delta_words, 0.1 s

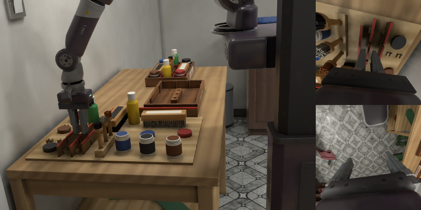R 576 126 1256, 0 100 0, -100 0 9, 94. L -272 419 1026, 1 100 0, -98 1 20, 18. Base. Camera 480, -3 33 94, 100 8 0

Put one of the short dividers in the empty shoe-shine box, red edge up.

R right 0 L down 15 tipaway 0 B500500500
